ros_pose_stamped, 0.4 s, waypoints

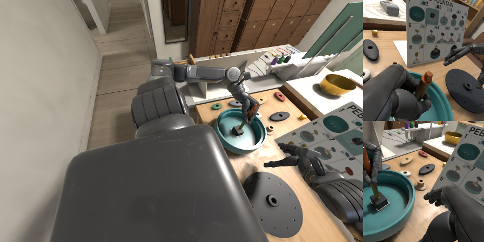R 402 120 137, -19 43 -88, 91 42 0, 96, tips 15 -12 123, 21 106 124, 4 106 125, -13 107 122, -28 104 102. L 385 284 142, -31 -75 -58, -95 28 14, 0, tips 14 -40 124, 17 -50 125, 6 -45 63, -10 -43 56, -22 -42 51. Base. Head 75 56. Camera 10 71 606, 14 53 -83, 96 -26 0
right_pose: {position: {x: 0.4021, y: 0.1202, z: 0.1370}, orientation: {x: -0.523, y: -0.818, z: -0.132, w: 0.202}}
right_gripper: {position: 0.0960}
right_thumb: {thumb_x: 0.0150, thumb_y: -0.0121, thumb_z: 0.1231}
right_index: {index_x: 0.0211, index_y: 0.1057, index_z: 0.1242}
right_middle: {middle_x: 0.0040, middle_y: 0.1063, middle_z: 0.1253}
right_ring: {ring_x: -0.0125, ring_y: 0.1067, ring_z: 0.1216}
right_little: {little_x: -0.0281, little_y: 0.1044, little_z: 0.1022}
left_pose: {position: {x: 0.3848, y: 0.2844, z: 0.1419}, orientation: {x: 0.557, y: -0.694, z: 0.221, w: 0.399}}
left_gripper: {position: 0.0000}
left_thumb: {thumb_x: 0.0143, thumb_y: -0.0400, thumb_z: 0.1240}
left_index: {index_x: 0.0174, index_y: -0.0499, index_z: 0.1252}
left_middle: {middle_x: 0.0061, middle_y: -0.0453, middle_z: 0.0628}
left_ring: {ring_x: -0.0103, ring_y: -0.0428, ring_z: 0.0559}
left_little: {little_x: -0.0224, little_y: -0.0419, little_z: 0.0512}
base: {forward: 0.0000, left: 0.0000, turn_left: 0.000}
head: {pan: 1.305, tilt: 0.983}

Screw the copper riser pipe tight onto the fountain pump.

right_pose: {position: {x: 0.4021, y: 0.1198, z: 0.1368}, orientation: {x: -0.524, y: -0.817, z: -0.129, w: 0.200}}
right_thumb: {thumb_x: 0.0149, thumb_y: -0.0120, thumb_z: 0.1231}
left_pose: {position: {x: 0.3832, y: 0.2786, z: 0.1399}, orientation: {x: 0.550, y: -0.698, z: 0.224, w: 0.399}}
left_thumb: {thumb_x: 0.0161, thumb_y: -0.0512, thumb_z: 0.1206}
left_index: {index_x: 0.0189, index_y: -0.0390, index_z: 0.1211}
left_ring: {ring_x: -0.0104, ring_y: -0.0431, ring_z: 0.0562}
left_little: {little_x: -0.0220, little_y: -0.0419, little_z: 0.0513}
base: {forward: -0.0003, left: -0.0004, turn_left: 0.001}
